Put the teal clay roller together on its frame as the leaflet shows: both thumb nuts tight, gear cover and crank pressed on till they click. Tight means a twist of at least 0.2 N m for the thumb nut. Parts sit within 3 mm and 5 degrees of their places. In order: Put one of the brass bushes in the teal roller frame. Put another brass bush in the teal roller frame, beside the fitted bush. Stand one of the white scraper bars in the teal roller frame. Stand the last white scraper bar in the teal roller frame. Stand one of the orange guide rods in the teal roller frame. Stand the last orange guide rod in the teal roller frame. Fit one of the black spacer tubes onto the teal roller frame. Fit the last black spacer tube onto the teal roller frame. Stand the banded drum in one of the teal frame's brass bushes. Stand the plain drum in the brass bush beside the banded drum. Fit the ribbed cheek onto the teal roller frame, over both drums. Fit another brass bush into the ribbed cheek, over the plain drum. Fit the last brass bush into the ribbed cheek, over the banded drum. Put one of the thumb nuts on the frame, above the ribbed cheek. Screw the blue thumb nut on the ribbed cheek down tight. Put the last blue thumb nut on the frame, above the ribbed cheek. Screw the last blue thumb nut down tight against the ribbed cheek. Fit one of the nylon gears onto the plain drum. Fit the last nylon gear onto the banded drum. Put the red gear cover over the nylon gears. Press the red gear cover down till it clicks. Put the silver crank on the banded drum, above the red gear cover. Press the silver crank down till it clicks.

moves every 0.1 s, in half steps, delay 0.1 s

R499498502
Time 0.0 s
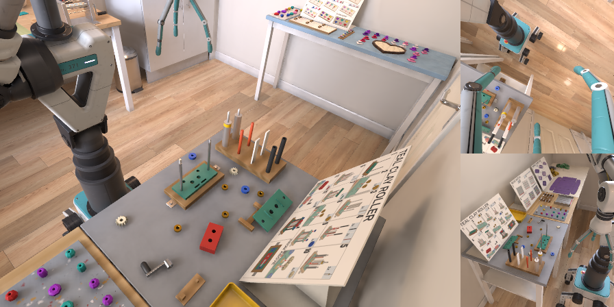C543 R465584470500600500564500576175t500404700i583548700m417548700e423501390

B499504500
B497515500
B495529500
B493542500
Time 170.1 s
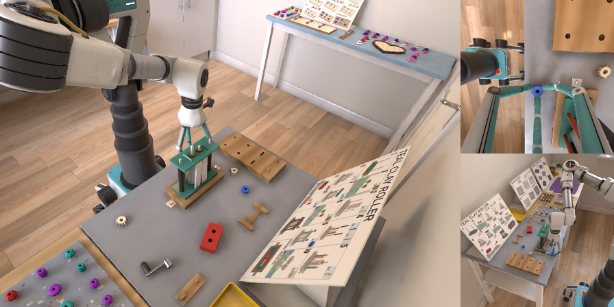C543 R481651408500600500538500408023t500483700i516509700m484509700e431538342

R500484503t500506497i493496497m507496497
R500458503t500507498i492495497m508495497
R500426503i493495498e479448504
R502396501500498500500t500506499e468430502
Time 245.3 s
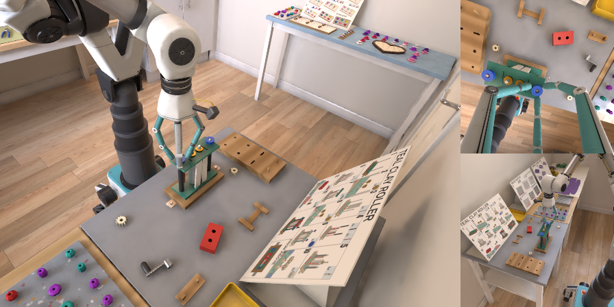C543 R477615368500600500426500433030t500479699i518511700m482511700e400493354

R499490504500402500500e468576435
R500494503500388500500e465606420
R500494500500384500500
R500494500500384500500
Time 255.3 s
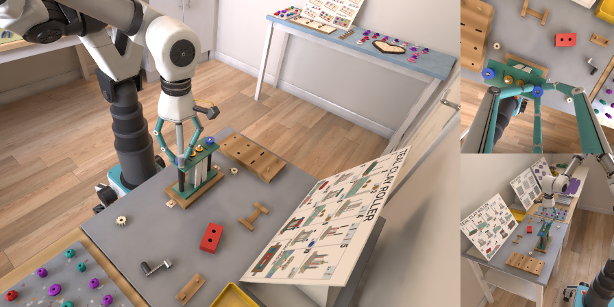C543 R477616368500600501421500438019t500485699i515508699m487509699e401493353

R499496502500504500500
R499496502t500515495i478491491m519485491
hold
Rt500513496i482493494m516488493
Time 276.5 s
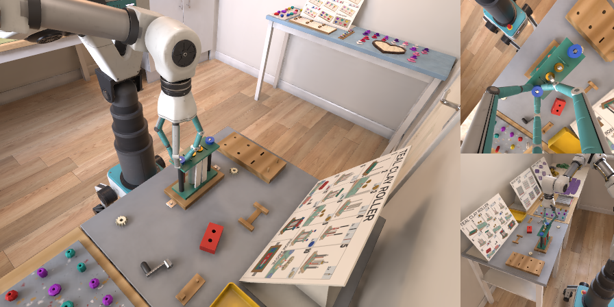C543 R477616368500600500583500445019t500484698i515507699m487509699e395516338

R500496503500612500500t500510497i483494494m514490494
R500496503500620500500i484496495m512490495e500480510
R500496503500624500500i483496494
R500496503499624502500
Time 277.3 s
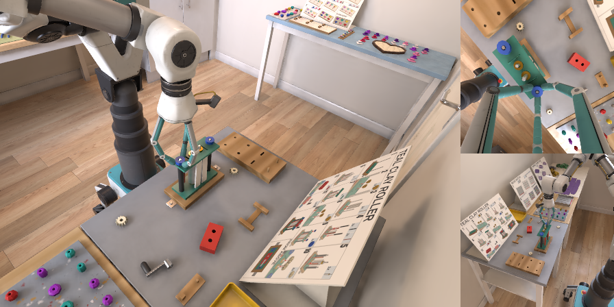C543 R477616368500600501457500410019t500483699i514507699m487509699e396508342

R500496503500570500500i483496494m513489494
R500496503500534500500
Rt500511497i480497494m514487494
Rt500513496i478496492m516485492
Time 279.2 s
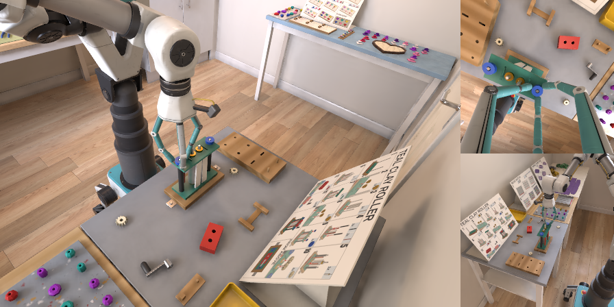C543 R476616368500600500431500427031t500479698i520510699m481512699e396506344

Rt500495501
R502494504500494500500t500494501
R502486504499480502500
R502482504499460502500t500494502
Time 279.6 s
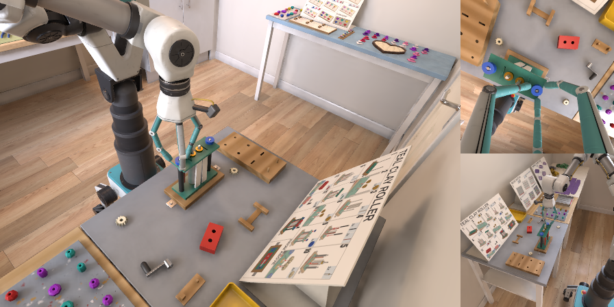C543 R476616368500600501433501426036t500477699i521512699m479513699e396506343

R500486503500436500500t500494502
R499492502500418500500e490520487
R498496499500408500500t500498500e490522487
R498498499498406499500t500503499
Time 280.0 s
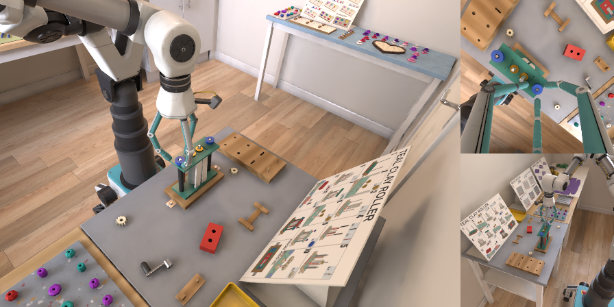C543 R476614368500600500466500406040t500471701i521512699m479513699e395508342

R498500499500404500500t500504499
R498500499500404500500e491526485
R498500499500404500500t500502500
R498502499500410500500
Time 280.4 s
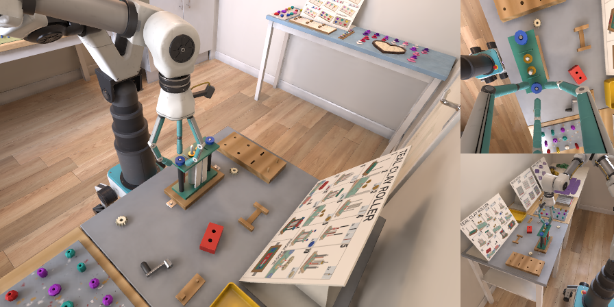C543 R476614367500600500522500402037t500474700i521512699m479513699e394512340

R497510500500426500500
R499516502500446500500e499518492
R500510503500470500500
hold
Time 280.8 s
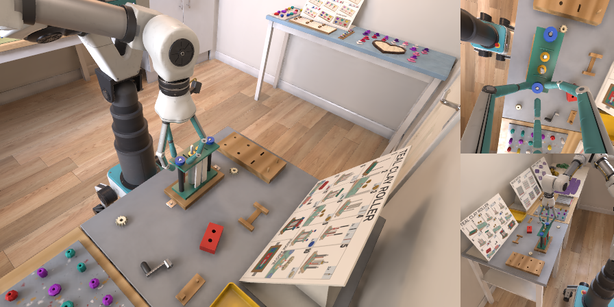C543 R476616367500600500560501420037t500475700i521512699m479513699e394515338

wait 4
R500500503
hold
hold
Rt500502500i499500500m501499500
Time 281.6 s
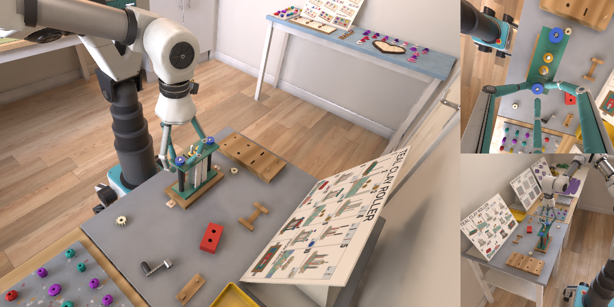C543 R476616367500600500562501422037t500475700i521512699m479513699e394515338

Rt500506500i496498500m504497500
hold
Rt500506500i496498500m504497500
Rt500506500i496498500m504498500
Rt500501499i496497500m504498500
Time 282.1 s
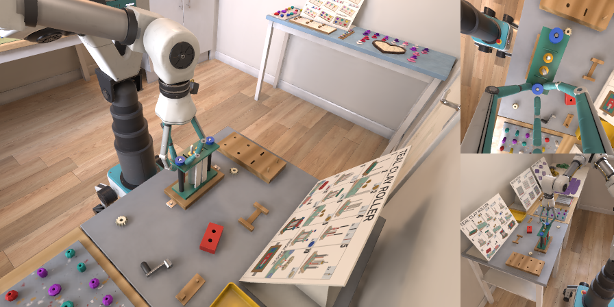C543 R476616367499600501562501422026t500481700i517511699m484509699e394515338

Ri501500500m504498500
Rt500500499m504498500
Rm504498500
Rt500500501m504498500
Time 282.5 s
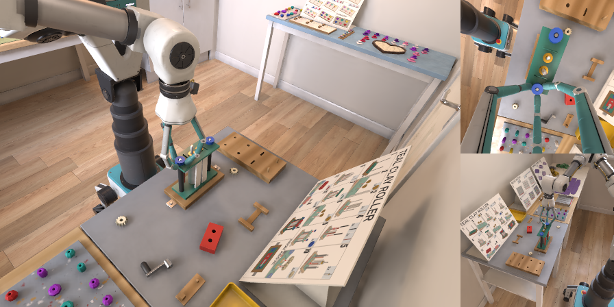C543 R476616367500600500562501422023t500480699i518510699m489507699e394515338

Rm504497500
Rt500502500i499499500m502499500
Rt500509497i489494497m510494496
Rt500517494i480489493m519489491
Rt500518493i478487491m521487489
R499498504498512499500t500513496i485491494m515490493
R501498506498526499500t500514495i482489493m516489492
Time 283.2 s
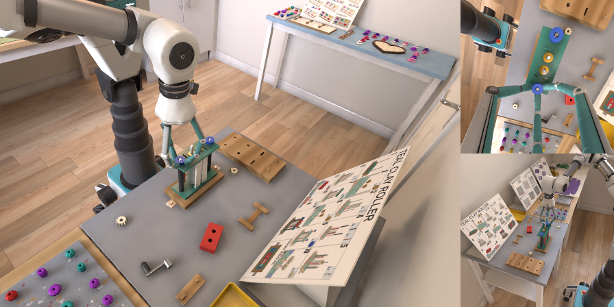C543 R476617367500600500562501421018t500482699i516510699m492505699e394515338

R501498506500538500500t500516495i480488492m518488491
R501498506500542500500t500518494i477487491m521485490
R499498504500544500500
R498498506500544500500i476489491m519483490e499492504
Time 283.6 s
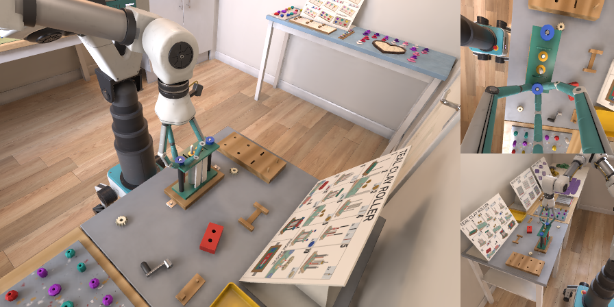C543 R476617367500600500544500410018t500482699i517508699m493507699e394515338

R499498507499544502500i475491491
R499498507499544502500i474492491m517481490
R501498506500546500500
R501498506500546500500i473493491m516480490
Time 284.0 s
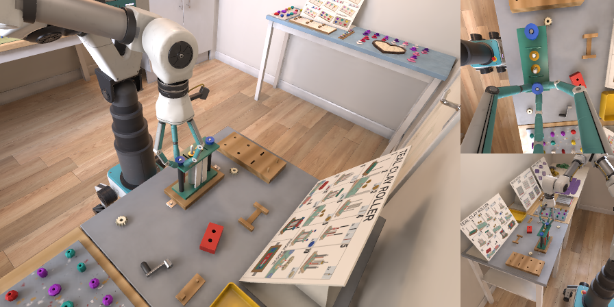C543 R475617367500600500516500401018t500482698i518506699m495508699e394513339

R501498506500546500500i473494491m515478490
R501498506500546500500e499492504
R501498506500546500500i472495491m515477490
R501498506500546500500
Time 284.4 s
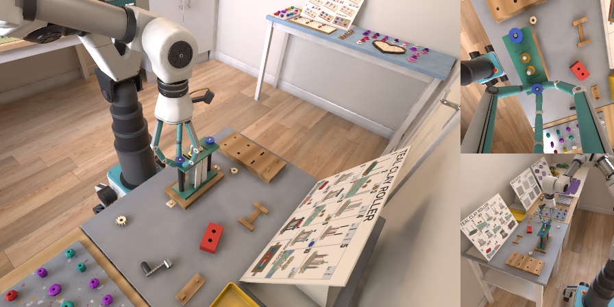C543 R475617367500600500493500400018t500482699i518506699m494508699e394511340

R501498506500546500500i471497490m514476489
R501498506500546500500
R502498504500546500500i469498490m518481489
R502498504500546500500e501490506
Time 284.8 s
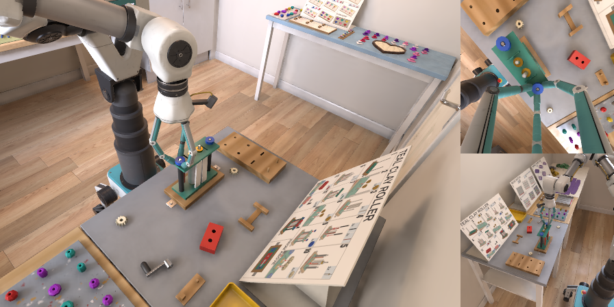C543 R475616368500600500468500405018t500484698i520506699m492504699e395510341

R502498504500546500500t501515495i468499490m518482489
R500498503500546500500t501515495i467500490m518481489
R502498501500536500500
Rt501515495i466502489m517479489
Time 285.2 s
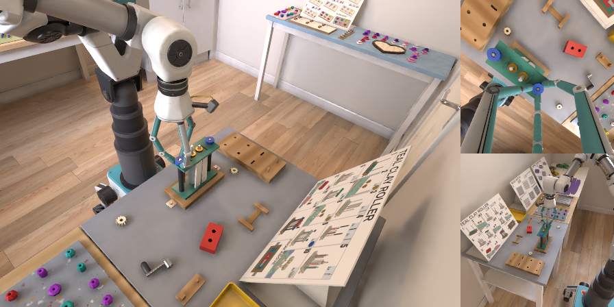C543 R475616369500600500445500417018t500484698i521506699m493506699e395508342

hold
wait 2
Rt501509497i482496495m511488494
Rt500501499i496500499m502498499
Rt500499500i500501500m499500500
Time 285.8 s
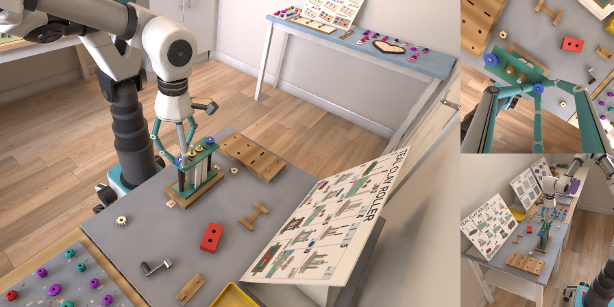C543 R475616369500600500440500420019t500483698i522504699m493507699e395508342

Rt500499500i500502500m498500500
Rt500499500i501503500m498500500
Rt500498500i502503500m498500500
Rt500497500i503503500m497501500
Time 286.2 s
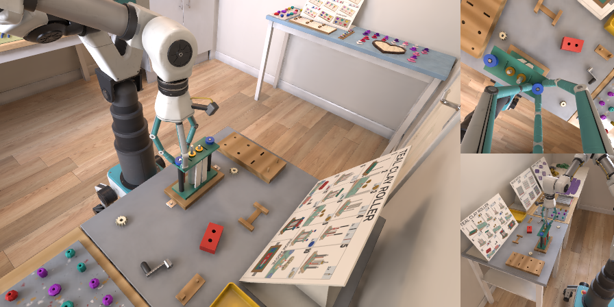C543 R475616369500600500440500420024t500480698i523507699m491508699e395508342

Rm497501500
R500488503
R499462504
R502438504t500501500i499500500m501500500
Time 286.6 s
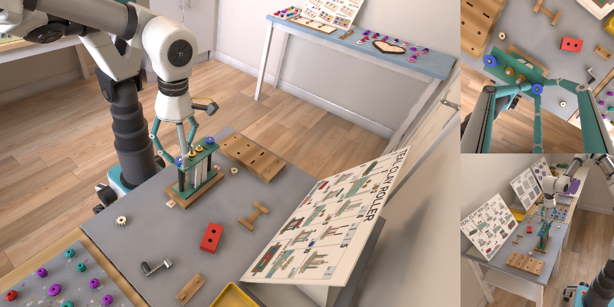C543 R475615368500600500439500420029t500478698i526508699m488509699e394507342

R505426504500496500500i497500500m499501500
R519434502500490500500i495501500m493503500e498480512
R541456500500478500500t500499501i496502501e527488511
R564482498499466502500
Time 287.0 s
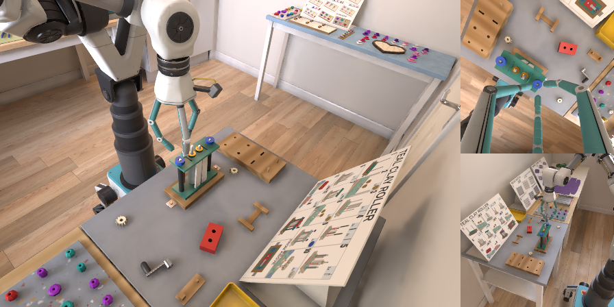C543 R478604368500600500444500417030t500479699i521510699m483511699e394503345

R577504498499458502500t500499501m498500501
R581518502500454500500t500499500i499501500
R579526507500452500500m499500500
R575530515500452500500
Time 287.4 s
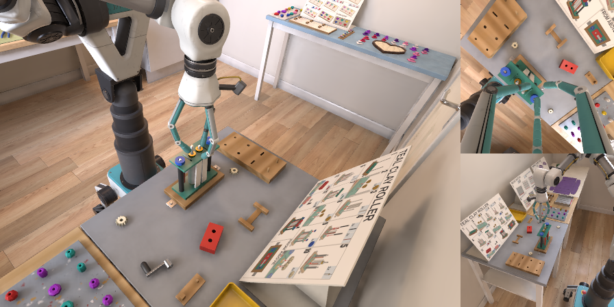C543 R492606368499600500468500405033t500477699i520511700m481511700e407507345

R569536523500452500500
R564540532501454498500e568530509
R558546539500454497500
R553548549500452497500
